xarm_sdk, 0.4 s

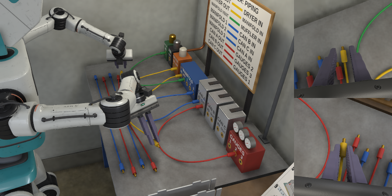R 521 -237 937, 15 -56 -81, -98 -18 -6, 14. L 602 375 914, 22 56 -80, 93 -36 0, 29. Base. Camera 149 -1027 1815, 31 73 -61, 92 -40 0
right.set_servo_cartesian([520.9, -236.5, 936.9, -176.0, -35.4, -82.1])
right.set_gripper_position(95)
left.set_servo_cartesian([601.6, 375.5, 913.8, 180.0, -36.9, 68.6])
left.set_gripper_position(193)
base.move(0.0, 0.0, 0.0)

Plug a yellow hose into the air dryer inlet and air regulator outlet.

right.set_servo_cartesian([520.9, -236.7, 937.0, -176.0, -35.4, -82.1])
right.set_gripper_position(2)
left.set_servo_cartesian([601.2, 378.7, 911.7, 180.0, -36.9, 69.1])
base.move(0.1, 0.0, 0.0)
